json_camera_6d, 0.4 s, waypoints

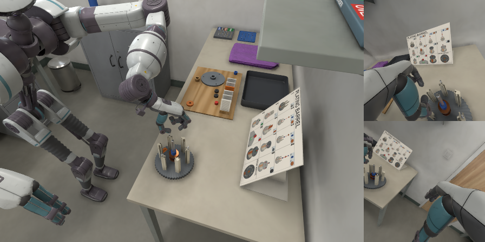R -353 207 505, 2 68 73, 96 19 -20, 119, tips 21 -14 152, 30 130 154, 6 130 155. L -29 41 867, 10 77 62, -96 25 -16, 16, tips 24 -33 133, 26 -82 135, 9 -55 87. Base. Camera 844, -2 -68 -73
{"right": {"position": [-0.353, 0.207, 0.505], "rotation": [0.269, -0.711, 0.650, 0.963, 0.186, -0.196], "gripper": 0.119, "thumb": [0.021, -0.014, 0.152], "index": [0.030, 0.130, 0.154], "middle": [0.006, 0.130, 0.155]}, "left": {"position": [-0.029, 0.041, 0.867], "rotation": [0.276, 0.582, -0.765, -0.956, 0.248, -0.157], "gripper": 0.016, "thumb": [0.024, -0.033, 0.133], "index": [0.026, -0.082, 0.135], "middle": [0.009, -0.055, 0.087]}, "base": [0.000, 0.000, 0.000]}

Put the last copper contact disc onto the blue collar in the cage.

{"right": {"position": [-0.353, 0.205, 0.505], "rotation": [0.269, -0.709, 0.652, 0.963, 0.186, -0.195], "gripper": 0.119, "thumb": [0.021, -0.014, 0.152], "index": [0.030, 0.130, 0.154], "middle": [0.006, 0.130, 0.155]}, "left": {"position": [-0.005, -0.027, 0.989], "rotation": [0.306, 0.609, -0.732, -0.948, 0.262, -0.178], "gripper": 0.031, "thumb": [0.024, -0.023, 0.134], "index": [0.025, -0.093, 0.136], "middle": [0.009, -0.054, 0.093]}, "base": [0.000, 0.000, 0.000]}
